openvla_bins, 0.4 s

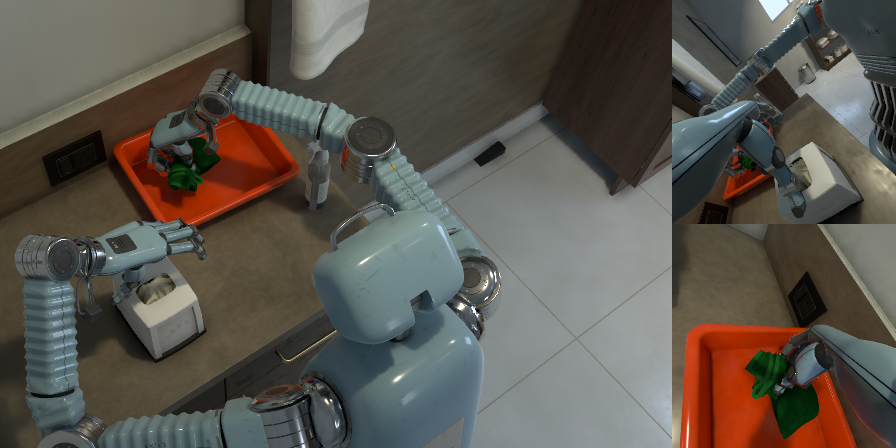R -316 -115 1780, 26 58 77, -95 1 31, 17, tips 12 67 128, 25 100 126, 7 100 128, -12 97 123, -28 94 107. L -300 88 1481, -10 56 82, -78 46 -41, 108, tips 16 -9 119, 24 -170 118, 7 -171 118, -12 -171 113, -28 -167 91. Camera 2315, 9 -55 -83

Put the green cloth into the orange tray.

126 140 147 128 128 129 4 128 128 128 128 128 128 128 128 128 128 128 128 128 128 128 128 128 128 128 128 128 254 128 128 128 128 128 128 128 128 128 128 128 128 128 128 128
